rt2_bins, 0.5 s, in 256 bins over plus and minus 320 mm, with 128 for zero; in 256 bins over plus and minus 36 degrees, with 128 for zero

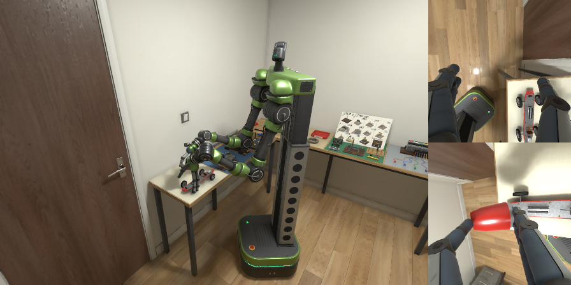R 627 75 1013, 40 21 -89, -56 -72 -42, 67, tips 0 -54 146, 12 30 158, -12 30 158. L 589 340 1051, 29 13 -95, 69 -71 12, 126, tips 0 75 145, 12 -74 147, -12 -74 147. Base. Camera 427 1381 1786, 0 -91 -42, -100 1 -3

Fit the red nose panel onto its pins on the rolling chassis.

0 128 127 125 123 135 128 150 128 128 128 128 128 128 128 128 128 128 127 129 128 128 128 0 128 128 128 128 128 128 128 128 128 129 131 130
